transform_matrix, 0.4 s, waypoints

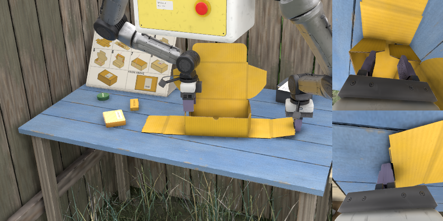R 401 -227 14, 0 0 -100, -32 95 0, 0. L 275 157 91, 1 0 -100, 95 30 1, 55. Base. Camera -1207 -564 871, 79 44 -44, 47 -88 -5
right matrix: -0.948 -0.319 0.000 0.401 -0.319 0.948 0.001 -0.227 0.000 0.001 -1.000 0.014; gripper: 0.000
left matrix: -0.302 0.953 0.006 0.275 0.953 0.302 -0.001 0.157 -0.003 0.006 -1.000 0.091; gripper: 0.055
base: 0.000 0.000 0.000

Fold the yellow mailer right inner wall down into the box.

right matrix: -0.948 -0.316 -0.034 0.397 -0.318 0.943 0.098 -0.217 0.001 0.104 -0.995 0.029
left matrix: -0.302 0.953 0.002 0.275 0.953 0.302 0.000 0.159 -0.001 0.002 -1.000 0.084; gripper: 0.056
